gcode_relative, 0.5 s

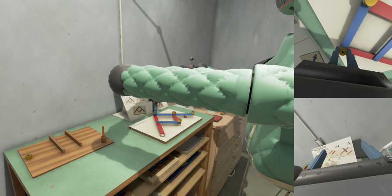R 623 -668 1183, 100 -3 -7, -5 -97 -23, 110. L 663 -363 938, 0 1 -100, -56 83 1, 23. Camera 308 676 1345, 35 -89 -28, -93 -37 0

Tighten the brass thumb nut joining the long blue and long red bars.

T1 G91 G1 X-0.2 Y0.3 Z0.3
T2 G91 G1 X0.4 Y-0.4 Z-0.1 A-0.2 B0.1 C-59.5 S0.0
